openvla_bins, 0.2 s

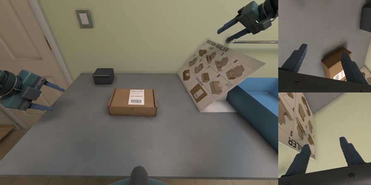R 400 -268 499, -35 14 93, -88 -38 -28, 60. L -324 24 415, 25 33 91, 39 -90 22, 70. Base. Head 0 38. Camera 421, 0 -79 -61

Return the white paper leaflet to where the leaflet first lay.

128 128 128 128 128 128 139 128 128 128 128 128 128 161 128 105 129 128 128
